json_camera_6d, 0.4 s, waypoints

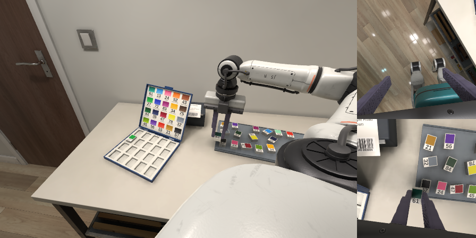R 155 58 627, 0 82 58, 95 18 -26, 25. L -236 156 54, 0 82 57, 57 -47 67, 128. Base. Head -55 35. Camera 478, 0 -82 -57
{"right": {"position": [0.155, 0.058, 0.627], "rotation": [0.312, -0.551, 0.774, 0.950, 0.178, -0.257], "gripper": 0.025}, "left": {"position": [-0.236, 0.156, 0.054], "rotation": [-0.820, -0.329, 0.469, 0.573, -0.470, 0.671], "gripper": 0.128}, "base": [0.000, 0.000, 0.000], "head": [-0.960, 0.610]}

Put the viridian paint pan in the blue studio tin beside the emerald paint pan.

{"right": {"position": [0.015, 0.068, 0.614], "rotation": [0.373, -0.534, 0.759, 0.928, 0.214, -0.306], "gripper": 0.019}, "left": {"position": [-0.236, 0.157, 0.055], "rotation": [-0.820, -0.328, 0.469, 0.573, -0.470, 0.671], "gripper": 0.128}, "base": [0.000, 0.000, 0.000], "head": [-0.958, 0.610]}
